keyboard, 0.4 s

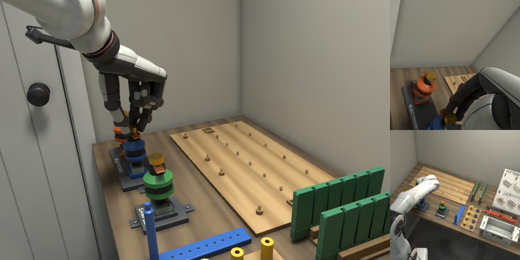R -152 244 643, -4 100 7, 47 -4 88, 13, tips 21 51 175, 35 87 178, 9 84 176, -14 60 80, -31 59 72. Camera 1228, -2 38 93, 100 5 0

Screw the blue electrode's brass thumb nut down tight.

> a2 e17 x13 thumb -1 -4 2 index 0 1 1 middle -1 1 1
